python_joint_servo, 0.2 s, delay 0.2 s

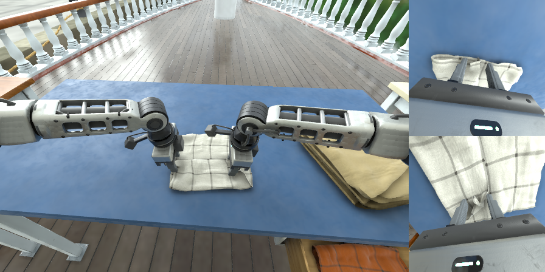R joints 74 30 -93 100 -110 74 -18, 443 -70 821, 12 10 -99, 99 -1 12, 44. L joints 78 36 -98 101 73 -69 -22, 451 108 820, 12 -10 -99, 99 1 12, 44. Torso joints 393. Base. Head 2 45. Camera 121 3 1268, 71 3 -71, 4 -100 0
right.servo_j([1.298, 0.524, -1.621, 1.738, -1.920, 1.295, -0.309])
right.gripper.move(0.044)
left.servo_j([1.368, 0.622, -1.707, 1.756, 1.281, -1.210, -0.378])
left.gripper.move(0.044)
torso.move(0.393)
base.move(0.000, 0.000, 0.000)
head.move(0.036, 0.787)

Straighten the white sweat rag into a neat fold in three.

right.servo_j([1.301, 0.530, -1.611, 1.670, -1.895, 1.281, -0.385])
left.servo_j([1.367, 0.595, -1.694, 1.672, 1.306, -1.207, -0.438])
